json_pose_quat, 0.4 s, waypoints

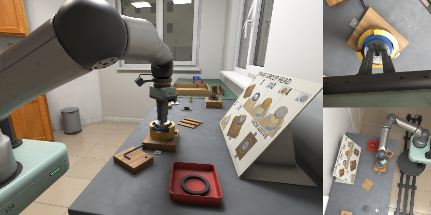R 426 343 101, 0 0 -100, -69 73 0, 19. Base. Camera 541 -276 326, -18 94 -28, 98 19 0
{"arm": {"position": [0.426, 0.343, 0.101], "rotation": [0.001, 0.370, -0.929, 0.001], "gripper": 0.019}, "base": [0.000, 0.000, 0.000]}

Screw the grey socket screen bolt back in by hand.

{"arm": {"gripper": 0.000}}
